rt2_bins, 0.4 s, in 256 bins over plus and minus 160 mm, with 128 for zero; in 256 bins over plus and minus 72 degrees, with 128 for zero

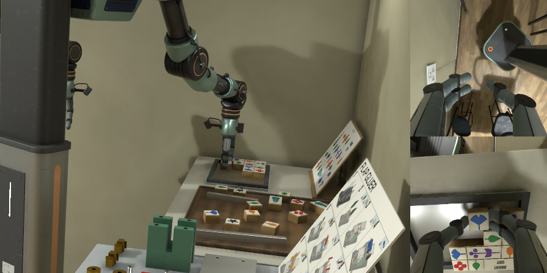R 548 -182 36, 0 0 -100, 89 46 0, 31, tips 0 -24 145, 12 24 146, -12 24 146. L 221 230 118, 0 0 -100, -82 -58 0, 25, tips 0 22 145, 12 -21 146, -12 -21 146. Base. Camera -1197 -1247 560, 81 54 -21, 57 -82 9

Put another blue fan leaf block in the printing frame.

0 128 128 126 129 126 128 185 128 116 131 128 137 130 128 137 130 128 128 128 128 128 128 203 128 128 128 128 128 128 128 128 128 128 128 128
